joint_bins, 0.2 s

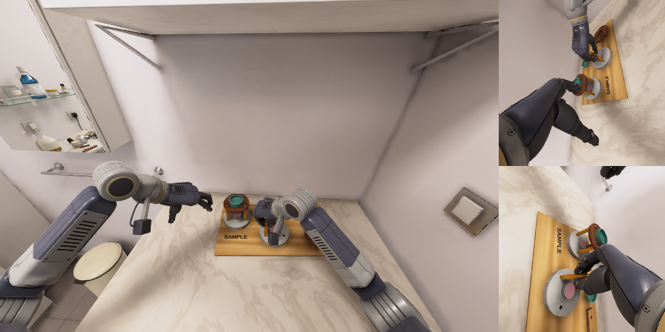R joints 20 49 -53 96 38 -82 -19, 536 -30 103, 25 -15 -95, 50 86 -1, 7, tips 15 34 125, 24 55 126, 6 56 126, -9 40 63, -21 39 57. L joints 61 69 -59 110 79 -83 -26, 478 212 206, 26 12 -96, -50 87 -3, 96, tips 15 12 123, 23 -106 124, 6 -106 125, -10 -40 66, -21 -39 60. Torso joints 575. Base. Camera 123 6 609, 85 5 -53, 6 -100 0

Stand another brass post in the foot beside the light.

129 126 128 126 129 130 126 0 128 128 128 128 128 128 128 128 128 128 128 128 128 128 128 128 128 128 128 128 128 128 255 128 128 128 128 128 128 128 128 128 128 128 128 128 128 128 128 128 128 128
